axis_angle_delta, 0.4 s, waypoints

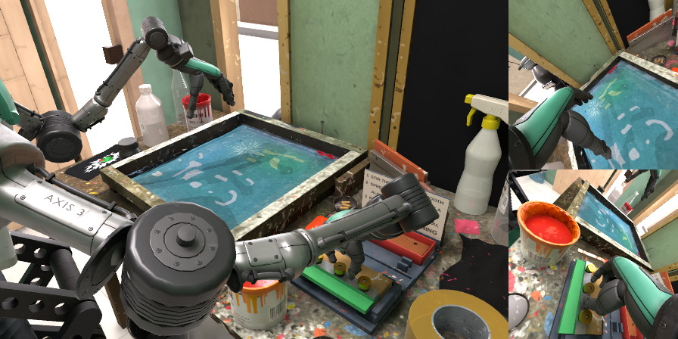R 522 -351 80, 1 2 -100, 10 100 2, 18, tips 15 24 124, 15 69 125, 7 43 74, -10 40 66, -21 39 60. L 556 125 234, 0 0 -100, -100 0 0, 96, tips 15 12 123, 21 -106 124, 4 -106 125, -13 -107 122, -28 -104 102. Base. Camera 118 -705 597, 48 72 -51, 81 -58 -7

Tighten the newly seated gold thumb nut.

right position: 0.0 0.1 0.1; rotation: -0.02 0.01 1.00 9.6; gripper: 1.7; thumb: 0.0 0.0 0.0; index: 0.0 -0.1 0.0; middle: 0.0 0.0 0.0; little: 0.0 0.0 0.0
left position: 0.0 0.0 0.0; rotation: -0.95 0.28 -0.14 0.1
base: 0.0 0.0 0.0
